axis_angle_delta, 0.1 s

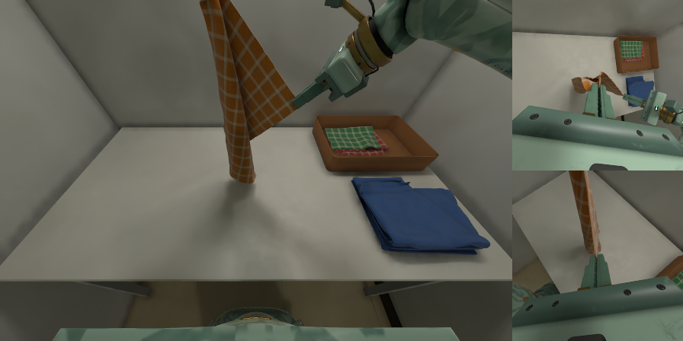R 501 -94 380, 36 53 -77, 88 -47 9, 2. L 565 83 544, 40 -35 -85, -33 -92 22, 3. Base. Head 0 49. Camera 152 0 553, 66 0 -75, 0 -100 0

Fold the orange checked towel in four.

right position: 0.0 0.0 0.0; rotation: 0.40 -0.82 -0.40 0.1; gripper: 0.1
left position: -0.1 0.0 0.0; rotation: -0.31 -0.03 0.95 0.1; gripper: 0.6
base: 0.0 0.0 0.0
